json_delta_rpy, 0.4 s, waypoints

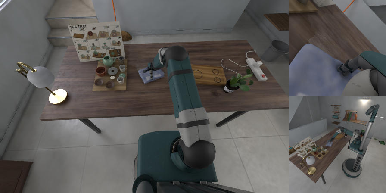R 717 125 25, -2 0 -100, 99 16 -2, 96, tips 16 -12 123, 22 104 125, 5 107 125. Base. Head 0 60. Camera 6 173 848, 50 0 -87, 0 -100 0

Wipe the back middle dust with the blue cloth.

{"arm": {"position": {"x": 4.0, "y": -108.4, "z": -3.4}, "rotation": {"roll": 0.0, "pitch": 0.8, "yaw": -9.1}, "grip": 0.99, "thumb": {"thumb_x": -0.7, "thumb_y": 0.9, "thumb_z": 0.2}, "index": {"index_x": -1.0, "index_y": 3.2, "index_z": -0.9}, "middle": {"middle_x": -1.1, "middle_y": -1.9, "middle_z": 0.9}}, "head": {"pan": 0.6, "tilt": -0.1}}
